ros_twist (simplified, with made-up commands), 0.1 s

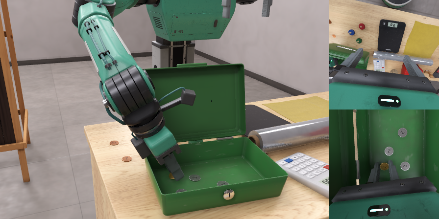R 765 -368 24, -3 44 -90, 100 2 -2, 23. L 571 -89 320, 0 0 -100, 0 100 0, 110. Camera 1282 -595 383, -87 34 -37, 36 93 1

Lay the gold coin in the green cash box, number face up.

right_twist: {linear: {x: 0.003, y: 0.005, z: -0.012}, angular: {x: 0.00, y: 0.00, z: 0.00}}
right_gripper: {position: 0.018}
left_twist: {linear: {x: 0.000, y: 0.000, z: 0.000}, angular: {x: 0.00, y: 0.00, z: 0.00}}
left_gripper: {position: 0.110}
